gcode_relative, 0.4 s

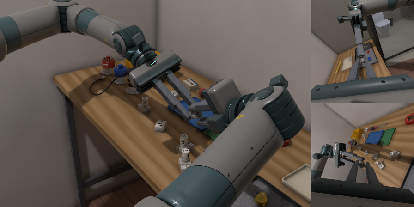R 633 245 1007, -38 78 -49, 53 -25 -81, 27. L 616 269 998, 65 -62 -44, -76 -57 -32, 20. Camera 584 -402 1392, -7 87 -49, 100 8 1

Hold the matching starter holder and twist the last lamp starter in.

T1 G91 G1 X0.0 Y0.0 Z0.0 A0.0 B0.0 C0.0 S0.5
T2 G91 G1 X0.0 Y0.0 Z0.0 A0.0 B0.0 C0.0 S32.5
